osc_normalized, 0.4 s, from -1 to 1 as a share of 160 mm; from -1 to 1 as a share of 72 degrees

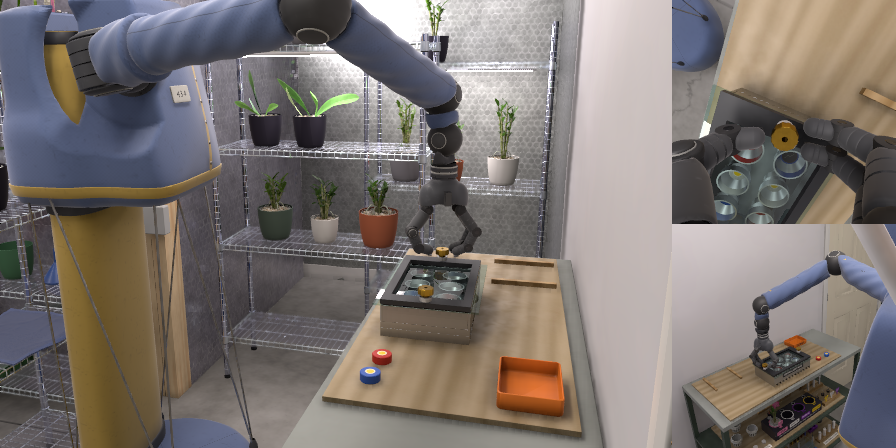R 801 -97 107, 0 -1 -100, 96 28 0, 40, tips 0 -32 159, 15 30 160, -15 30 160. Base. Camera 870 -1510 551, -21 94 -26, 98 22 -1

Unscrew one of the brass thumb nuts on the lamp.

[-0.003, 0.006, -0.009, 0.002, 0.003, -0.002, 0.56, 0.000, 0.024, 0.001, 0.000, -0.024, -0.001, 0.000, -0.024, -0.001, 0.000, 0.000, 0.000]
